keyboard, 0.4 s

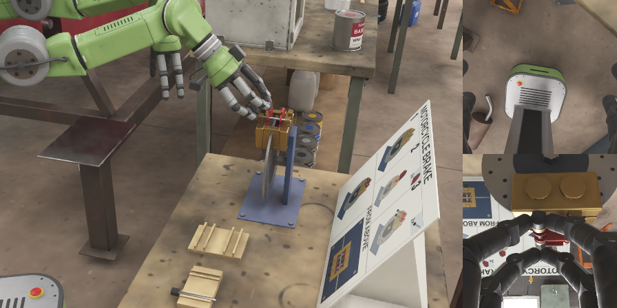R 73 483 1003, 68 71 -17, 24 0 97, 9, tips 18 -13 146, 18 12 147, -18 6 146, -18 -6 146. L -150 533 1241, 0 100 0, 33 0 -94, 126, tips 18 74 147, 18 -74 147, -18 -74 147, -18 74 147. Base. Camera 1520, 1 51 86, 100 -3 0

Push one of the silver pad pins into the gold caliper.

R> a4 w1 z8 thumb 0 -6 1 index 0 6 1 middle 0 8 1 ring 0 -8 1 L> s1
